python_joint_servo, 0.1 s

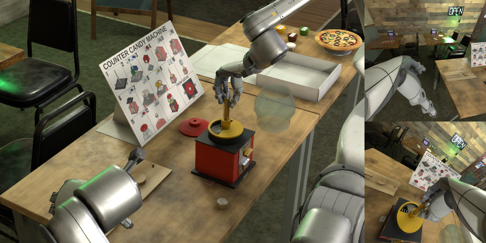R joints 118 77 -112 126 -113 62 -88, 541 -240 245, 6 1 -100, 98 -21 5, 16, tips 16 34 134, 25 67 135, 7 67 135, -11 67 131. L joints -3 78 43 104 -78 86 -148, 443 450 392, 8 -54 -84, -99 -14 0, 104, tips 9 10 133, 25 -112 135, 6 -113 135, -11 -113 131. Torso joints 654. Base. Camera -109 1046 1092, 45 -71 -54, -85 -53 0
right.servo_j([2.062, 1.337, -1.958, 2.194, -1.967, 1.083, -1.531])
right.gripper.move(0.016)
right.move_thumb(0.016, 0.034, 0.134)
right.move_index(0.025, 0.067, 0.135)
right.move_middle(0.007, 0.067, 0.135)
right.move_ring(-0.011, 0.067, 0.131)
left.servo_j([-0.046, 1.366, 0.750, 1.820, -1.363, 1.493, -2.584])
left.gripper.move(0.104)
left.move_thumb(0.009, 0.010, 0.133)
left.move_index(0.025, -0.112, 0.135)
left.move_middle(0.006, -0.113, 0.135)
left.move_ring(-0.011, -0.113, 0.131)
torso.move(0.654)
base.move(0.000, 0.000, 0.000)

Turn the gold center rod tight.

right.gripper.move(0.010)
right.move_thumb(0.016, 0.037, 0.134)
right.move_index(0.025, 0.064, 0.135)
right.move_middle(0.007, 0.062, 0.135)
right.move_ring(-0.011, 0.062, 0.131)
